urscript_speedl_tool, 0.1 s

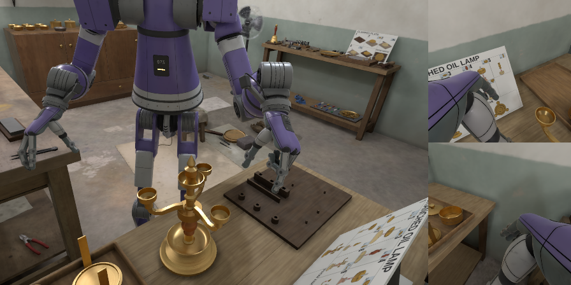R -413 439 654, 33 91 -27, -63 0 -77, 96, tips 15 -12 123, 21 106 124, 4 106 125, -13 107 122. L 124 345 491, -37 91 -20, -56 -4 83, 54, tips 15 1 124, 15 -94 126, 6 -43 74, -10 -40 66. Base. Camera 1365, 3 49 87, 100 -7 0

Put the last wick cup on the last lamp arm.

halt
